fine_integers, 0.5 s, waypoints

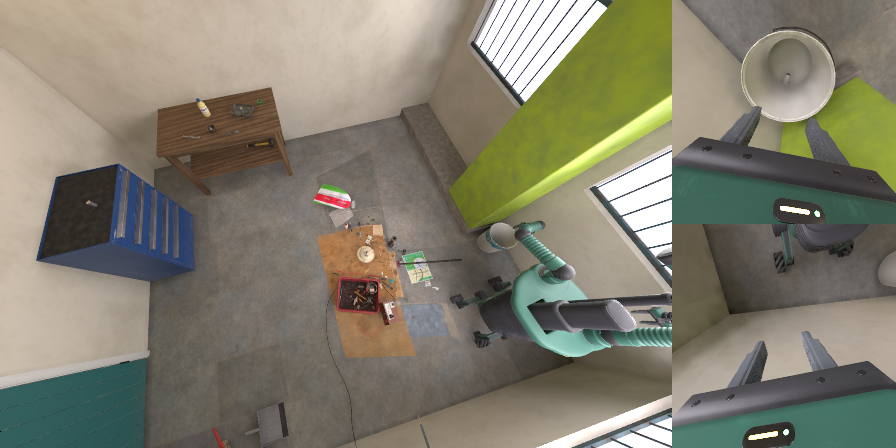R 415 -235 822, 9 0 -100, 0 100 0, 55. L 418 550 487, 22 13 -97, -51 86 0, 70. Base. Camera -1377 501 2402, 14 36 -92, 93 -38 -1
41510,-23528,82209,5,30531,-15,5480,41778,54988,48669,-7683,27834,1013,6979,0,0,0

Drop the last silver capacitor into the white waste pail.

41508,-23548,82202,6,30529,-10,5480,41860,54765,48678,-7702,27848,1006,6979,1,4,-1
